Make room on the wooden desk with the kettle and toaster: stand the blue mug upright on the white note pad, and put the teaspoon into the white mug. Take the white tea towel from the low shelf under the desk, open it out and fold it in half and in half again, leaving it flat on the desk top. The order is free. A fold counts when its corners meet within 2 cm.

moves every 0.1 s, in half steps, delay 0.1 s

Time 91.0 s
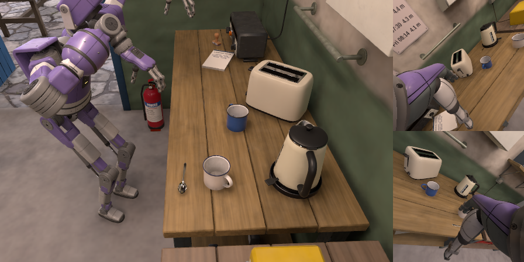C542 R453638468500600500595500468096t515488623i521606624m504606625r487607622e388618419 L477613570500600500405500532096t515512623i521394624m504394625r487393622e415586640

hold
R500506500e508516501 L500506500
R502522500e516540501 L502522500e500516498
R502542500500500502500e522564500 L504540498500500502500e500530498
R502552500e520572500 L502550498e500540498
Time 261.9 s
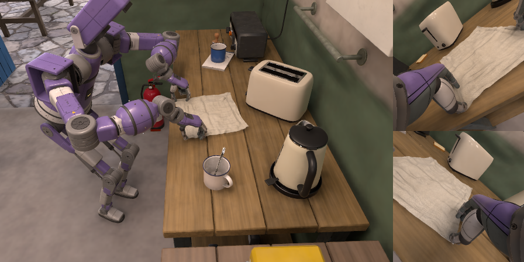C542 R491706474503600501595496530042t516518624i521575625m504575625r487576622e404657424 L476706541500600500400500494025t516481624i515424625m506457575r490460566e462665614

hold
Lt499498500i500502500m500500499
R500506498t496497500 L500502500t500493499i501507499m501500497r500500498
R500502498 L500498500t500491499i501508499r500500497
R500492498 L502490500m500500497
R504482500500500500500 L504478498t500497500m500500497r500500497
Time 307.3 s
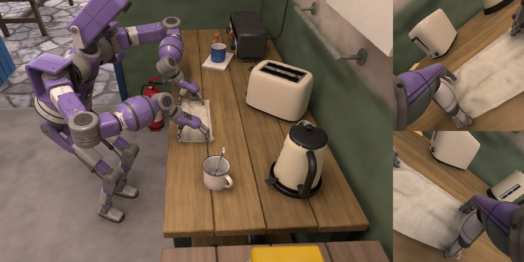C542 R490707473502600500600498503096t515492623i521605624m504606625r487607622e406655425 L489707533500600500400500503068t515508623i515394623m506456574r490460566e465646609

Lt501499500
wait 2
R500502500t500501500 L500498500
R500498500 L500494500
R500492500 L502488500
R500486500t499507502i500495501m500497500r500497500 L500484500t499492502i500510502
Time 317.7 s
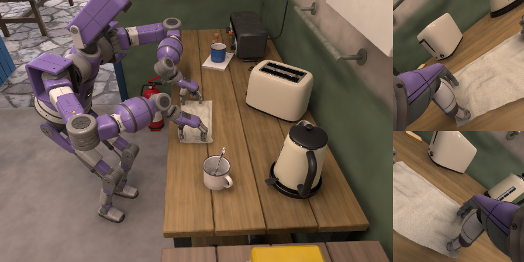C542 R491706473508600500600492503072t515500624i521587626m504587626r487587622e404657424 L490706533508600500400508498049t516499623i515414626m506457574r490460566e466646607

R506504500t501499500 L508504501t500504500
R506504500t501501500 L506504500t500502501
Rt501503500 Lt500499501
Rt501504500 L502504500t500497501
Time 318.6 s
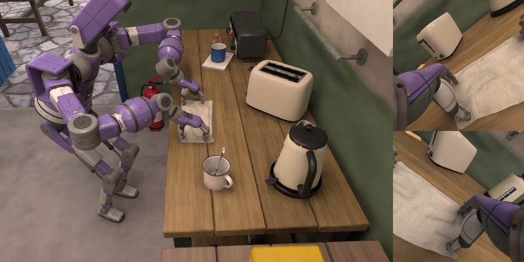C542 R492706473508600500600492503074t515501624i521590626m504590626r487590622e405657425 L491705533507600500400507498049t515498625i515410626m506457574r490460566e466646608

Rt500505500 L502484500501498508500t500498500
Rt500505500 L502482500501500510500t500501500
L502488500t500501500
hold
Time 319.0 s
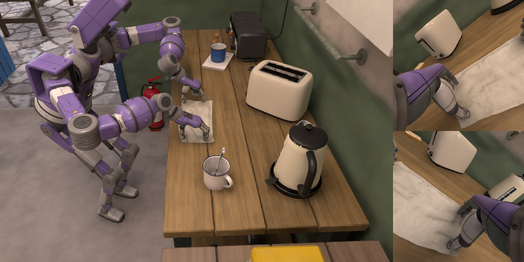C542 R492706473508600500600492503071t515504624i521590626m504590626r487590622e405657425 L491702533501600500400501497048t515496625i515410626m506457574r490460566e466645608

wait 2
Lt500502500i501497500m500500504r500500501
Lt500507500i502492500m499497520r500502513
Rt500502501 Lt500512499i504487499m498476542r499490539
Lt500513499i505488499m498445546r498453554
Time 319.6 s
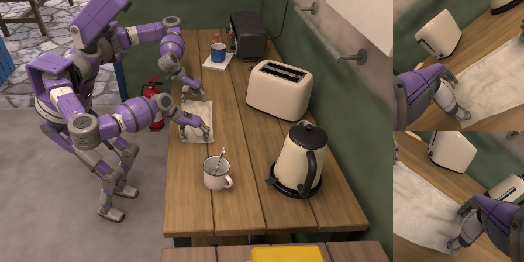C542 R492706473508600500600492503071t515504624i521590626m504590626r487590622e405657425 L492702533501600500400501497055t515501625i516405626m506456586r490462573e466645608

Rt500501501 Lt500509498i504492498m499447530r498435542
Rt500501500 Lt500505499i502497499m500461510r499450519
Lm500482500r500477501
Li500499500r500489498
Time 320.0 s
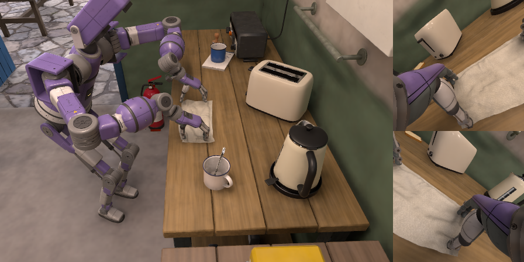C542 R492705473508600500600492503071t515504625i521590626m504590626r487590622e405657425 L492702533501600500400501497096t515512623i521395624m504398626r488402624e466645608

hold
Rt500501500 Lt500497501i500508502m500502500r500499499
L498500500t500492502i500514502m500509500r500508499
Rt500500499 Lt500489501i500515501m500511500r500511499
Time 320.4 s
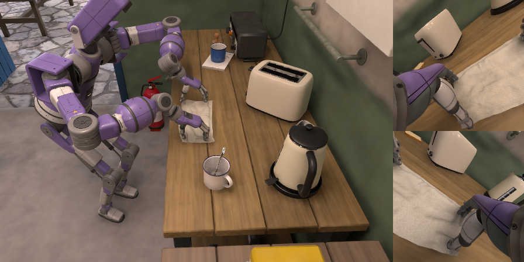C542 R492706473508600500600492503071t515504625i521590626m504590626r487590622e405657425 L491702533501600500400501497096t515511623i521398625m504396626r488396622e466645608

L496500500t500488501i500511500m500511500r500511500
L494500500t500489500i500509500m500511500r500512500
L492500499t500490500i500511500m500512500r500512500
Rt500500501 L492500499t500489500i500510500m500512500r500512500
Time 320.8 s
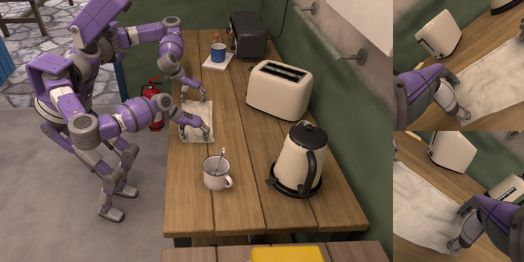C542 R492706473508600500600492503071t515504624i521590626m504590626r487590622e405657425 L490702533501600500400501497066t515495625i521416626m504412626r488414622e466645608

L492500497t500490500i500510500m500512500r500512500
L492502497t500490500i500512500m500512500r500512500
L494502500t500490500i500513500m500513500r500512500
L494500500t500490500i500507500m500512500r500511500
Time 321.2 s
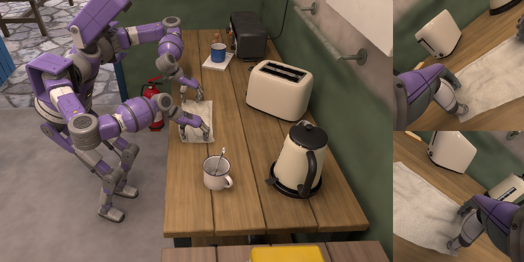C542 R492706473508600500600492503071t515504624i521590626m504590626r487590622e405657425 L489702533501600500400501497043t515485625i521428626m504425626r488426622e466645608

L494500500t500490500i500506500m500506500r500505500
L492500497500500502500t500499499i500503499m500501499r500503500
L492500499t500495499i500506499m500502499r500501500
L492500499t500498500i500501500m500502500
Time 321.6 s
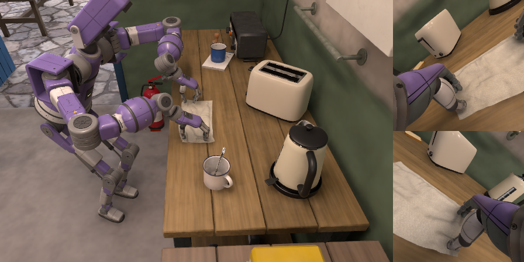C542 R493706473508600500600492503071t515504625i521590626m504590626r487590622e405657425 L487702533500600500400500497027t515477624i521437625m504433625r488434622e466645607

L494502500t500496500
Rt499499500 L494502498t500496500
L492500499t500494499i500502499m500502499
L492500499t500498500i500499500m500501500
